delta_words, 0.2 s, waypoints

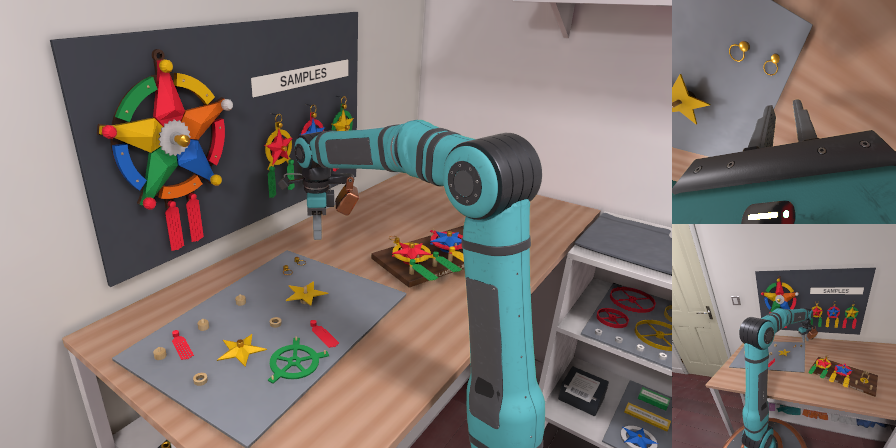R -53 612 1206, 0 100 0, -3 0 100, 26. Camera 708, 0 44 90, 100 1 0

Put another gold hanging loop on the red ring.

R left 37 down 13 near 1 cw 9
